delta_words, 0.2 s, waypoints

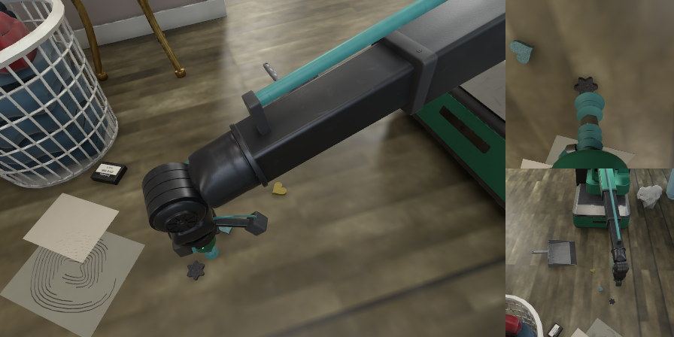R -119 456 161, 0 100 0, 27 0 -96, 40. Camera 579, -8 80 60, 99 10 0

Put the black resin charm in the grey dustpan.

R left 37 down 31 away 3 tipaway 0
